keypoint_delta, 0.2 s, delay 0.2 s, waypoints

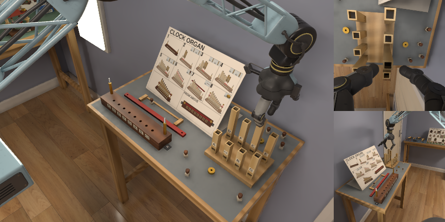R 309 587 611, 4 100 4, 71 -5 70, 40, tips 0 -33 176, 30 124 157, 0 30 178, -30 124 157. Camera 796, 0 68 73, 100 0 0

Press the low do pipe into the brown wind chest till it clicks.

R495510500504500503496500497t500504500i500500501m500497501r500500501
